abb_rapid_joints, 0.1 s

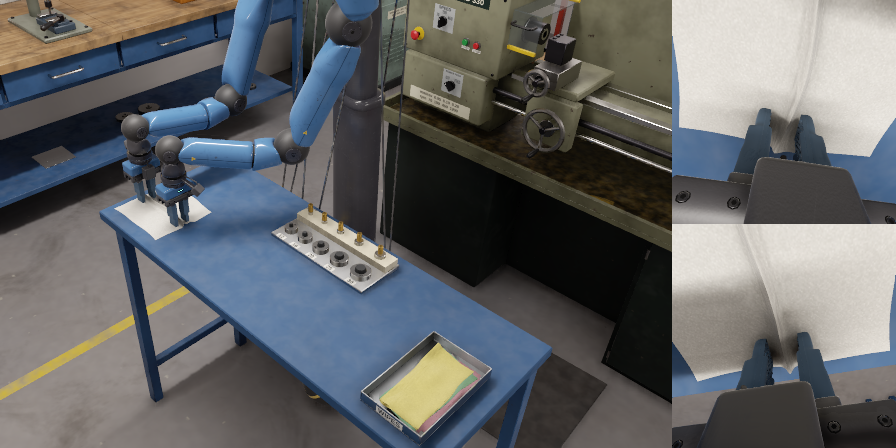R joints -7 16 85 0 -99 -93, 558 -158 13, 0 0 -100, 98 18 0, 26. L joints -27 18 81 -1 -98 -53, 528 3 13, 0 0 -100, -98 -18 0, 25. Torso joints 739. Base. Camera 1084 1490 1141, -48 -65 -59, -81 58 3
T_ROB_R: MoveAbsJ [-7.4,15.6,85.5,-0.3,-99.4,-93.0], vmax, fine, tool0;
T_ROB_R: g_MoveTo 25.9;
T_ROB_L: MoveAbsJ [-26.9,18.5,81.1,-0.6,-98.1,-52.7], vmax, fine, tool0;
T_ROB_L: g_MoveTo 25.2;
Set_torso [739.1];
Set_base [0.0,0.0,0.0];

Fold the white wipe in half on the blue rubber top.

T_ROB_R: MoveAbsJ [-7.3,15.6,85.3,-0.3,-99.1,-93.5], vmax, fine, tool0;
T_ROB_R: g_MoveTo 25.8;
T_ROB_L: MoveAbsJ [-26.8,18.6,80.9,-0.6,-98.0,-52.7], vmax, fine, tool0;
Set_base [0.1,-0.1,0.0];
